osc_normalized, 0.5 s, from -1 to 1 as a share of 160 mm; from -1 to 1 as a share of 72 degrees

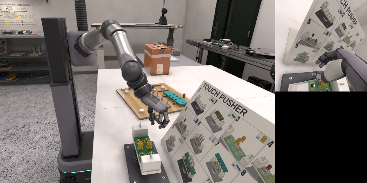R 340 -705 870, 1 0 -100, 75 -66 0, 19, tips 12 23 105, 20 55 105, 5 55 105, -9 33 55. Base. Camera 168 -1213 1220, 18 90 -39, 98 -19 2

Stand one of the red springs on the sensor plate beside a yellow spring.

[0.427, 0.590, -0.056, -0.004, -0.003, 0.034, 0.52, 0.000, 0.000, 0.000, 0.000, 0.000, 0.000, 0.000, 0.000, 0.000, 0.000, 0.000, 0.000, 0.000, 0.000, 0.000]
